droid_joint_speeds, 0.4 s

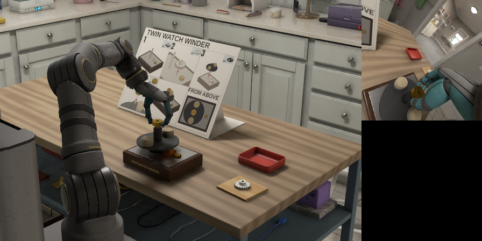R joints -68 36 -43 73 -13 84 100, 470 211 129, 0 0 -100, 37 -93 0, 26, tips 13 19 105, 20 58 106, 5 58 106. Torso joints 475. Base. Camera -614 -857 732, 69 62 -37, 67 -74 0

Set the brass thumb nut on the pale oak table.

[-0.17, -0.82, 0.12, 1.00, -0.56, -1.26, -1.09, 0.92, 0.009, 0.072, -0.036, -0.004, -0.038, -0.013, -0.001, -0.038, -0.016, 0.000, 0.000, 0.000, 0.000]
